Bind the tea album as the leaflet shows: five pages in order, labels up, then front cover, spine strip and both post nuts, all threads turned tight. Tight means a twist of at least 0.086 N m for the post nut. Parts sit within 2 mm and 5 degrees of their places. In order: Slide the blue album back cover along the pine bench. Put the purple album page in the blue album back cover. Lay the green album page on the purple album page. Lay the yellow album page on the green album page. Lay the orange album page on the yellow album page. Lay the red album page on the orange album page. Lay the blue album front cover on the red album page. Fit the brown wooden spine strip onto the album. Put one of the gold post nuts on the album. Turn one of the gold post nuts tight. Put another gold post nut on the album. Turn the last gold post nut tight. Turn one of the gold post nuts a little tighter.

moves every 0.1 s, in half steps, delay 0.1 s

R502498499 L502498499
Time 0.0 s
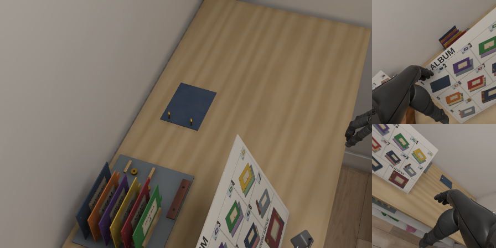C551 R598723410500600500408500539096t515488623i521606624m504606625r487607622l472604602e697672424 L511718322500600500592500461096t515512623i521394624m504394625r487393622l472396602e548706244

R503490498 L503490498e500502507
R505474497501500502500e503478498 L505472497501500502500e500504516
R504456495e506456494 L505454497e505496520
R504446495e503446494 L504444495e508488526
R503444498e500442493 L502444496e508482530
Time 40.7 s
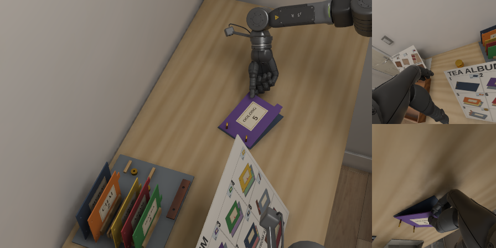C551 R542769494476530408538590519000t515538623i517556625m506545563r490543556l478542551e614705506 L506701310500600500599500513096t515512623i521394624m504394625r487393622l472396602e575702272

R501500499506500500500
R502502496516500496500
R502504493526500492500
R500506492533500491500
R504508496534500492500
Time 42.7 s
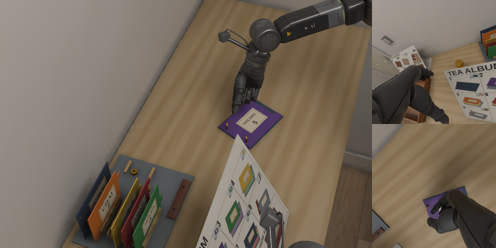C551 R525761472473557422492579561002t515534625i516559625m507543574r490540566l479539559e618697507 L506701310500600500599500513096t515512623i521394624m504394625r487393622l472396602e575702272

R444486426508482534500
R444486426509482533500
R445486428509482533500e461540488
R445486428508482534500e458536485
R445488428508482534500
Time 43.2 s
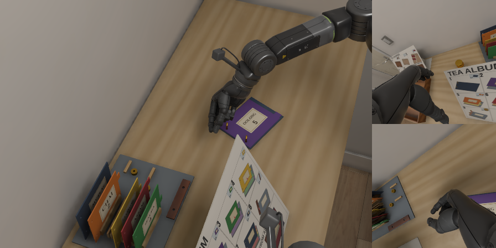C551 R509758453469554422459567562002t515534625i516559625m507543574r490540566l479539559e609708505 L506701310500600500599500513096t515512623i521394624m504394625r487393622l472396602e575702272

R445490428508482534500
R445490428509482536500
R444488426509484536500
R447490426509484533500
R447492426509482533500
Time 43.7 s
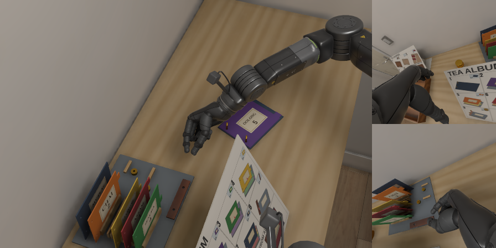C551 R494755434466550420431545557002t515534625i516559625m507543574r490540566l479539559e597719498 L506701310500600500599500513096t515512623i521394624m504394625r487393622l472396602e575702272

R447496429509482533500
R448498428508484534500
R454500434506486530500
R469502450505490523500
R482500470504494513500
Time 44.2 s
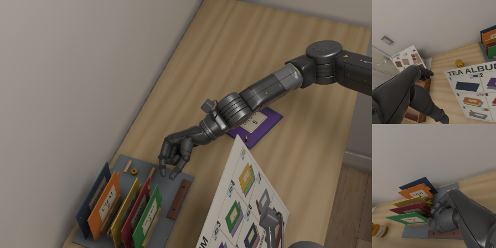C551 R480755416465546418414520547002t515534625i516559625m507543574r490540566l479539559e585730487 L506701310500600500599499513096t515512623i521394624m504394625r487393622l472396602e575702272

R495500489503498506500
R500498497
hold
hold
R497500491
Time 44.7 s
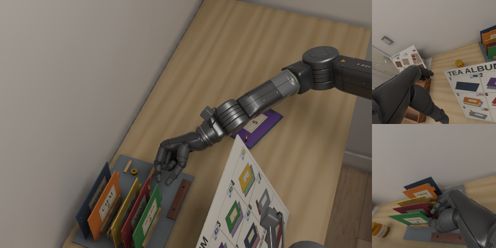C551 R479755413465546418413515546002t515534625i516559625m507543574r490540566l479539559e583733485 L506701310500600500599500513096t515512623i521394624m504394625r487393622l472396602e575702272

R492506483499500499500
R489510474
R489512471
R492510474
R494508479
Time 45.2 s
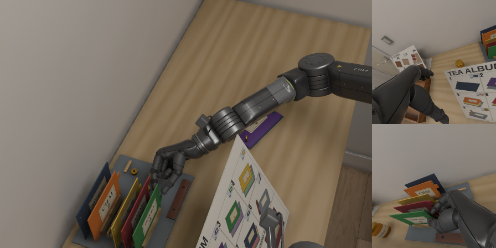C551 R476758408465545418413516546002t515534625i516559625m507543574r490540566l479539559e581735481 L506701310501600500599499513096t515512623i521394624m504394625r487393622l472396602e575702272

R498504486
hold
R503498500
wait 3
Rt500504500i500498500
Rt500506500i501496500
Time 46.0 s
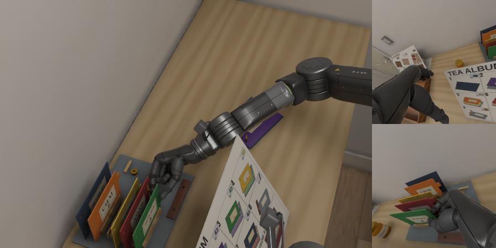C551 R475759406465546418413516546002t515534625i516559625m507543574r490540566l479539559e579737478 L506701310500600500599500513096t515512623i521394624m504394625r487393622l472396602e575702272

Rt500506500i501495500
Rt500506500i501495500
Ri500495500
Rt500507498i500494498
Rt502520491i503481491m500500498r500500498l500501498
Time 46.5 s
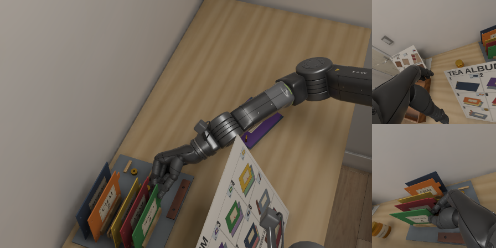C551 R475759406465546418413516546000t515540625i516555626m507543574r490540566l479539559e579737478 L506701310500600500599500513096t515512623i521394624m504394625r487393622l472396602e575702272

Rt504532483i506471483m500500497r500500497l501500497
R503494500t504533481i504468480m500500497r500500497l501501497
R504482504t503533482m500500497r500500497l501501498
R505468511t505533482i505468481m500500497r500500497l500500498
R509456519499500499500m500500497r500500497l500500498
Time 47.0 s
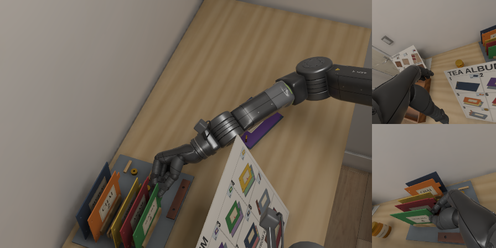C551 R476758406465546418413516546000t514543624i517553625m507543570r490540562l479540556e579736479 L506701310501600500599499513096t515512623i521394624m504394625r487393622l472396602e575702272

R516450526496500496500t507533482m500500497r500500497l500500498
R531462542492504486500
R548478557487506474500m500500497r500501498l500501498
R558492567482508470500
R560498570481508468500
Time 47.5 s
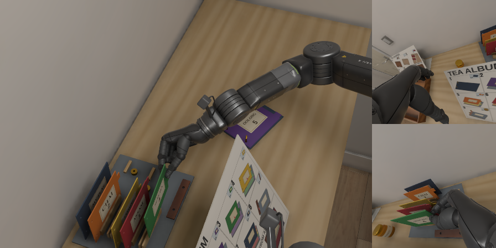C551 R482749416467544416416528547000t513543624i517553625m507543566r490540558l479540553e584728487 L506701310500600500599499513096t515512623i521394624m504394625r487393622l472396602e575702272

R560502570483508467500t508533482m500501498r500501498l500501499
R559502571483508467500
R559504568483508467500
R559504571481508466500t509533482i506469482m500501499r499502499
R559506568481506466500
